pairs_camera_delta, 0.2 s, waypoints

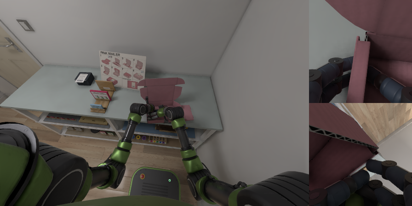R -39 84 813, -83 23 51, -40 39 -83, 0, tips 0 2 140, 12 16 146, -12 -2 142. L -56 43 915, -12 4 99, 99 -6 12, 7, tips 0 12 146, 12 -12 147, -12 -12 147. Base. Head 7 54. Camera 1587, 0 -59 -81

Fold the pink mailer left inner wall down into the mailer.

R: position x=-1 y=-2 z=+3 rotation rx=+0.1 ry=+0.0 rz=+0.0 thumb thumb_x=+0 thumb_y=-12 thumb_z=+6 index index_x=+0 index_y=-18 index_z=-5 middle middle_x=+0 middle_y=+13 middle_z=+5 | L: position x=-1 y=+0 z=+3 rotation rx=-0.4 ry=+0.0 rz=+0.0 grip=-6 thumb thumb_x=+0 thumb_y=-13 thumb_z=-5 index index_x=+0 index_y=+5 index_z=-1 middle middle_x=+0 middle_y=+5 middle_z=+0 | base forward=+0 left=+0 turn_left=+0.0 | head pan=-0.1 tilt=+0.0
